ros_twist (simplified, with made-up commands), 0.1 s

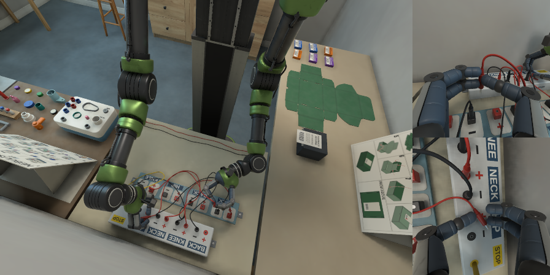R 606 -70 53, 31 34 -89, 95 0 33, 15, tips 0 -16 128, 12 16 130, -12 16 130. L 510 150 124, 98 -19 2, -19 -98 -6, 0, tips 0 8 126, 12 -8 130, -12 -9 130. Base. Camera 664 124 810, -52 -10 -85, -28 96 6

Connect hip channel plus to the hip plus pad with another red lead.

right_twist: {linear: {x: -0.001, y: -0.006, z: -0.002}, angular: {x: -0.49, y: 0.10, z: 0.47}}
right_gripper: {position: 0.017}
right_thumb: {thumb_x: 0.000, thumb_y: 0.000, thumb_z: 0.000}
right_index: {index_x: 0.000, index_y: 0.000, index_z: 0.000}
right_middle: {middle_x: 0.000, middle_y: 0.000, middle_z: 0.000}
left_twist: {linear: {x: 0.000, y: 0.000, z: 0.000}, angular: {x: 0.00, y: 0.00, z: 0.00}}
left_gripper: {position: 0.000}
left_thumb: {thumb_x: 0.000, thumb_y: 0.000, thumb_z: 0.000}
left_index: {index_x: 0.000, index_y: 0.000, index_z: 0.000}
left_middle: {middle_x: 0.000, middle_y: 0.000, middle_z: 0.000}
cmd_vel: {linear: {x: 0.000, y: 0.000}, angular: {z: 0.00}}
